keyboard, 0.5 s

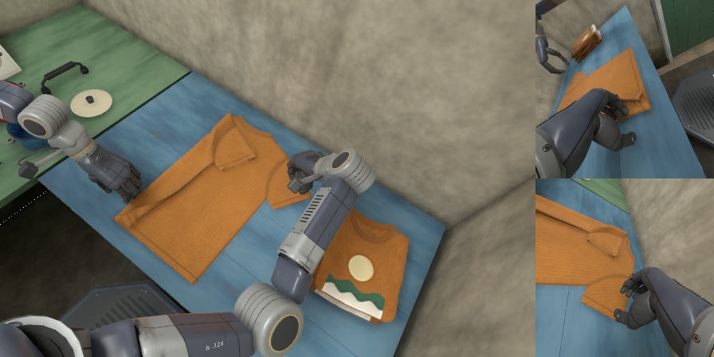R 150 668 413, 0 100 -1, -39 0 92, 31, tips 15 23 124, 21 70 125, 4 70 125, -13 71 122, -28 73 109. L -305 704 374, -6 100 2, -93 -7 37, 38, tips 15 -20 124, 21 -73 126, 4 -73 126, -13 -74 122, -27 -75 109. Base. Camera 1531, 9 84 53, 99 -11 0

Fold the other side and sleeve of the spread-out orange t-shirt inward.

R> d9 f10 w11 L> a1 f15 s5 x1
